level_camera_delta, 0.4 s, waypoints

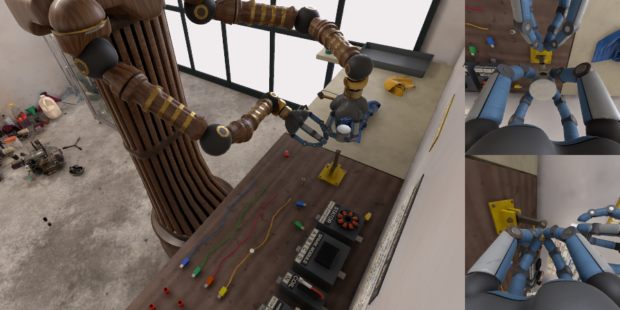R 315 837 880, 74 38 -56, -18 -68 -71, 12, tips 0 -15 178, 16 0 179, 0 17 178, -16 0 178. L 374 759 834, 2 100 1, -20 -1 98, 47, tips 0 33 178, 32 0 178, 0 -33 178, -34 0 178. Base. Camera 1016, -6 71 70, 100 8 0

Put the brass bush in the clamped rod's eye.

R529520477500499500488t500508495i490500494m499488494r512499493 L500500500500500500485t500487494i483500492m498517493r519500491 B500500500
